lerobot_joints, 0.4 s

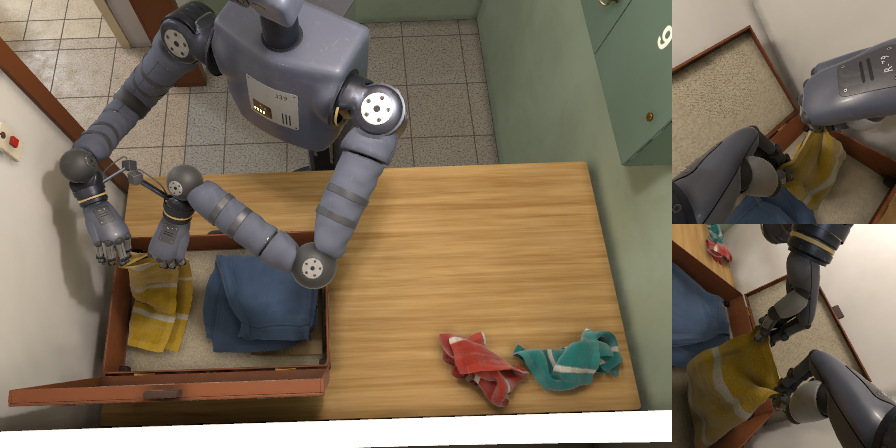R joints 20 36 -10 116 67 -68 -48, 536 -184 276, 48 13 -87, 29 91 30, 0, tips 17 39 124, 21 54 126, 5 53 127, -12 47 122, -28 49 109. L joints 68 5 -79 106 27 -102 100, 485 -100 272, 10 -18 -98, -98 -17 -7, 0, tips 15 -42 124, 22 -56 127, 3 -49 126, -12 -47 121, -28 -49 109. Torso joints 804. Base. Camera 607 429 1402, -30 -18 -94, -47 88 -2
{"right_j1.pos": 20.2, "right_j2.pos": 36.4, "right_j3.pos": -9.6, "right_j4.pos": 115.9, "right_j5.pos": 67.3, "right_j6.pos": -67.7, "right_j7.pos": -47.9, "right_grip.pos": 0, "right_thumb_x.pos": 16.8, "right_thumb_y.pos": 38.6, "right_thumb_z.pos": 124.4, "right_index_x.pos": 21.0, "right_index_y.pos": 53.5, "right_index_z.pos": 126.5, "right_middle_x.pos": 5.2, "right_middle_y.pos": 53.5, "right_middle_z.pos": 126.8, "right_ring_x.pos": -12.5, "right_ring_y.pos": 47.3, "right_ring_z.pos": 121.8, "right_little_x.pos": -27.6, "right_little_y.pos": 49.1, "right_little_z.pos": 108.7, "left_j1.pos": 68.0, "left_j2.pos": 5.0, "left_j3.pos": -79.2, "left_j4.pos": 106.3, "left_j5.pos": 27.3, "left_j6.pos": -102.4, "left_j7.pos": 99.8, "left_grip.pos": 0, "left_thumb_x.pos": 14.9, "left_thumb_y.pos": -42.5, "left_thumb_z.pos": 123.7, "left_index_x.pos": 22.1, "left_index_y.pos": -55.9, "left_index_z.pos": 127.2, "left_middle_x.pos": 3.0, "left_middle_y.pos": -49.2, "left_middle_z.pos": 126.3, "left_ring_x.pos": -12.0, "left_ring_y.pos": -47.3, "left_ring_z.pos": 121.1, "left_little_x.pos": -28.0, "left_little_y.pos": -49.0, "left_little_z.pos": 109.3, "t1.pos": 804.3, "forward.pos": 0.0, "left.pos": 0.0, "turn_left.pos": 0.0}

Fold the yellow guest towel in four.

{"right_j1.pos": 15.0, "right_j2.pos": 38.7, "right_j3.pos": -7.4, "right_j4.pos": 118.1, "right_j5.pos": 68.5, "right_j6.pos": -67.1, "right_j7.pos": -48.5, "right_grip.pos": 0, "right_thumb_x.pos": 21.9, "right_thumb_y.pos": 82.3, "right_thumb_z.pos": 97.2, "right_index_x.pos": 18.6, "right_index_y.pos": 25.6, "right_index_z.pos": 112.1, "right_middle_x.pos": 5.0, "right_middle_y.pos": 37.4, "right_middle_z.pos": 117.7, "right_ring_x.pos": -12.3, "right_ring_y.pos": 46.9, "right_ring_z.pos": 121.1, "right_little_x.pos": -27.6, "right_little_y.pos": 49.1, "right_little_z.pos": 108.7, "left_j1.pos": 65.7, "left_j2.pos": 3.2, "left_j3.pos": -81.6, "left_j4.pos": 107.5, "left_j5.pos": 25.0, "left_j6.pos": -103.9, "left_j7.pos": 102.1, "left_grip.pos": 0, "left_thumb_x.pos": 22.0, "left_thumb_y.pos": -84.5, "left_thumb_z.pos": 96.4, "left_index_x.pos": 18.0, "left_index_y.pos": -23.8, "left_index_z.pos": 111.7, "left_middle_x.pos": 5.7, "left_middle_y.pos": -34.1, "left_middle_z.pos": 117.3, "left_ring_x.pos": -12.0, "left_ring_y.pos": -47.3, "left_ring_z.pos": 121.2, "left_little_x.pos": -28.0, "left_little_y.pos": -48.9, "left_little_z.pos": 109.3, "t1.pos": 804.3, "forward.pos": -0.1, "left.pos": 0.0, "turn_left.pos": 0.0}
